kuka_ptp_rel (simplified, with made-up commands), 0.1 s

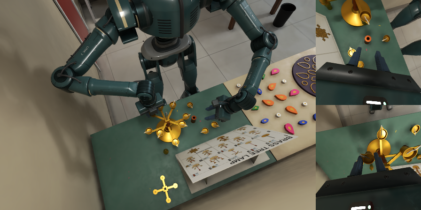R joints 70 62 -85 126 -105 85 -120, 352 -234 175, 0 0 -100, -7 100 0, 33. L joints 57 24 -72 79 -88 78 -76, 439 24 114, -29 -46 -84, -84 54 0, 41. Torso joints 452. Base. Camera 691 -263 913, -45 8 -89, 36 93 -9

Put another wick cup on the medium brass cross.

R: GRIP(0.1)
L: PTP_REL {A1 -0.38, A2 -1.96, A3 -0.76, A4 -2.19, A5 -0.39, A6 -0.19, A7 -1.86}
